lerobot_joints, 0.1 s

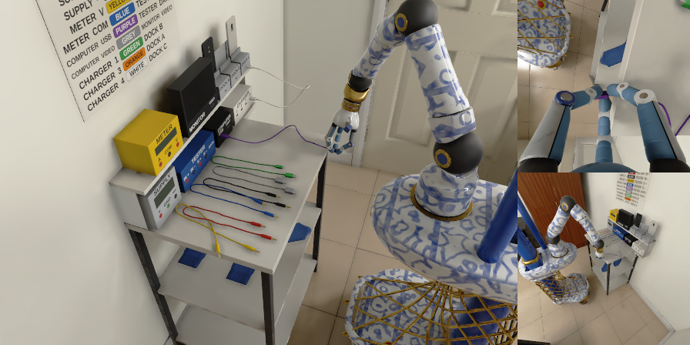R joints 38 33 -5 117 35 41 -55, 400 -200 837, 16 30 -94, 95 -29 6, 9, tips 0 -11 146, 13 6 145, -9 6 147. Torso joints 514. Base. Camera 180 912 1749, 31 -67 -67, -92 -38 -4
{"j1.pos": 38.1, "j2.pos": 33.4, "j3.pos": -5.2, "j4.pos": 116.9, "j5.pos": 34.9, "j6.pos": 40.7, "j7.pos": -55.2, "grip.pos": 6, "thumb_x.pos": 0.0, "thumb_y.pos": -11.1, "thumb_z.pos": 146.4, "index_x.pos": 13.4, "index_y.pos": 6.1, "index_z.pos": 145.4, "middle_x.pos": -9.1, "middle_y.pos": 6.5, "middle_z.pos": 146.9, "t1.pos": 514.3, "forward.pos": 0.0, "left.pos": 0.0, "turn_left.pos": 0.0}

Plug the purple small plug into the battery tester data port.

{"j1.pos": 30.0, "j2.pos": 31.9, "j3.pos": -9.7, "j4.pos": 118.1, "j5.pos": 25.1, "j6.pos": 35.7, "j7.pos": -51.4, "grip.pos": 0, "thumb_x.pos": 0.0, "thumb_y.pos": -6.6, "thumb_z.pos": 144.1, "index_x.pos": 8.6, "index_y.pos": 5.2, "index_z.pos": 143.2, "middle_x.pos": -1.1, "middle_y.pos": 0.5, "middle_z.pos": 143.0, "t1.pos": 514.3, "forward.pos": 0.0, "left.pos": 0.0, "turn_left.pos": 0.0}
